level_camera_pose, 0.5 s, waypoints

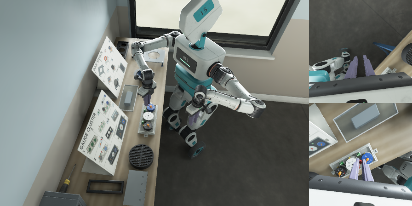R -20 1124 986, 0 100 1, 67 0 74, 12. L 263 1073 797, 0 100 0, -77 0 -64, 23. Base. Camera 1225, 2 75 66, 100 -3 0
R495781496500600501567500574012 L566768449500600500423500436023 B500500500

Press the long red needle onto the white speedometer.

R498788482499600499577501564007
